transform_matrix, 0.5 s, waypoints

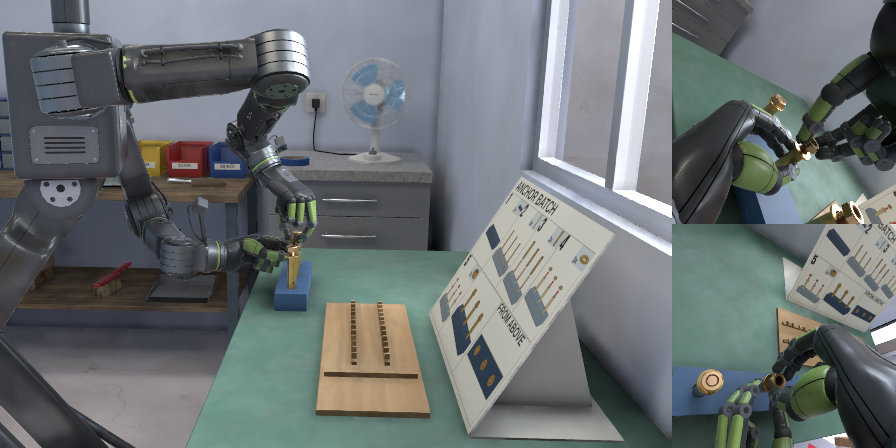R 419 -59 121, -2 -1 -100, 76 -65 -1, 14, tips 15 32 124, 24 61 125, 6 61 124, -10 40 65, -21 39 59. L 412 -54 80, 89 -44 -14, -44 -90 0, 12, tips 15 -33 124, 24 -60 125, 6 -59 125, -10 -43 56, -22 -42 51. Base. Camera 186 -1312 441, 24 94 -23, 97 -24 2
right matrix: 0.646 0.763 -0.016 0.419 0.763 -0.647 -0.011 -0.059 -0.019 -0.005 -1.000 0.121; gripper: 0.014; thumb: 0.015 0.032 0.124; index: 0.024 0.061 0.125; middle: 0.006 0.061 0.124; ring: -0.010 0.040 0.065; little: -0.021 0.039 0.059
left matrix: 0.122 -0.440 0.890 0.412 -0.065 -0.898 -0.435 -0.054 0.990 -0.004 -0.138 0.080; gripper: 0.012; thumb: 0.015 -0.033 0.124; index: 0.024 -0.060 0.125; middle: 0.006 -0.059 0.125; ring: -0.010 -0.043 0.056; little: -0.022 -0.042 0.051
base: 0.000 0.000 0.000

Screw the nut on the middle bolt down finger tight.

right matrix: 0.991 -0.134 -0.024 0.419 -0.134 -0.991 -0.010 -0.056 -0.022 0.013 -1.000 0.121; gripper: 0.000; thumb: 0.017 0.051 0.118; index: 0.022 0.050 0.122; middle: 0.006 0.053 0.121; ring: -0.010 0.040 0.061; little: -0.020 0.040 0.054
left matrix: 0.126 -0.440 0.889 0.412 -0.067 -0.898 -0.435 -0.054 0.990 -0.005 -0.143 0.077; gripper: 0.000; thumb: 0.016 -0.051 0.118; index: 0.022 -0.052 0.123; middle: 0.006 -0.050 0.121; little: -0.021 -0.041 0.052
